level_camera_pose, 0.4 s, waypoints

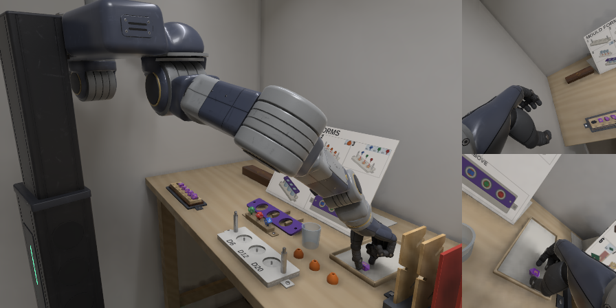R 312 445 676, 0 100 0, 90 0 44, 13, tips 15 27 125, 15 66 125, 6 43 74, -10 40 66, -21 39 59. L -291 17 1290, 2 100 -1, -74 0 -67, 54, tips 15 -12 124, 21 -81 126, 4 -82 125, -13 -82 122, -28 -84 109. Base. Camera 469, 0 26 97, 100 1 0
R578611419500600500590500544013t500500500i500500500m500500500r500500500l500500500 L427504572502600499426500433054t500500500i500500500m500500500r500500500l500500500 B500500500

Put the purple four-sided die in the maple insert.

R578611419500600500590500544006t500506499i500496500r500499500 L427504572502600499426500433055m500499500
